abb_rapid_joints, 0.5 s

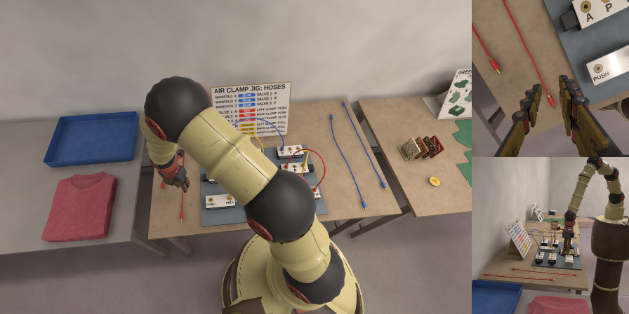R joints -33 34 28 96 -10 22 -104, 499 287 175, 5 -4 -100, -55 -84 1, 28. Torso joints 433. Base. Camera 43 177 1108, 49 -15 -86, -29 -96 0
MoveAbsJ [-33.3,33.6,27.9,95.8,-10.1,21.7,-104.2], vmax, fine, tool0;
g_MoveTo 27.7;
Set_torso [433.1];
Set_base [0.0,0.0,0.0];

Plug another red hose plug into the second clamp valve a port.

MoveAbsJ [-36.0,41.1,28.7,91.6,14.1,24.8,-147.0], vmax, fine, tool0;
Set_base [0.0,0.1,0.0];
